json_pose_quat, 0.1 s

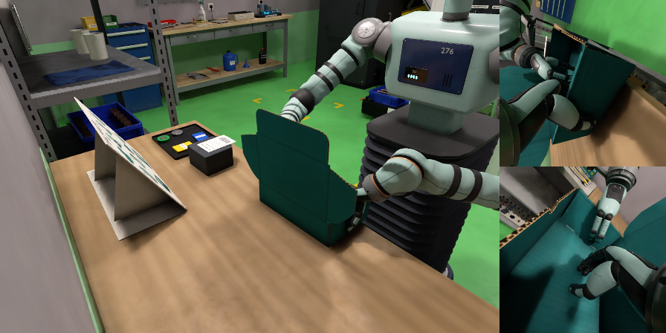R 522 -57 815, 0 0 -100, 19 98 0, 27, tips 13 20 104, 18 59 105, 4 60 105. L 520 78 830, 43 8 -90, -10 99 4, 25, tips 13 -21 105, 18 -59 105, 3 -59 106. Base. Camera 1024 427 1355, -48 -71 -52, -81 58 -4
{"right": {"position": [0.522, -0.057, 0.815], "rotation": [0.001, -0.095, -0.995, -0.002], "gripper": 0.027, "thumb": [0.013, 0.020, 0.104], "index": [0.018, 0.059, 0.105], "middle": [0.004, 0.060, 0.105]}, "left": {"position": [0.520, 0.078, 0.830], "rotation": [0.222, -0.045, 0.974, 0.030], "gripper": 0.025, "thumb": [0.013, -0.021, 0.105], "index": [0.018, -0.059, 0.105], "middle": [0.003, -0.059, 0.106]}, "base": [0.000, 0.000, 0.000]}

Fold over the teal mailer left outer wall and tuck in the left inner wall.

{"right": {"position": [0.522, -0.058, 0.804], "rotation": [0.001, -0.095, -0.996, 0.000], "gripper": 0.012, "thumb": [0.013, 0.025, 0.104], "index": [0.018, 0.056, 0.105]}, "left": {"position": [0.521, 0.079, 0.827], "rotation": [0.221, -0.045, 0.974, 0.030], "gripper": 0.007, "thumb": [0.015, -0.044, 0.097], "index": [0.017, -0.044, 0.101], "middle": [0.004, -0.052, 0.103]}}
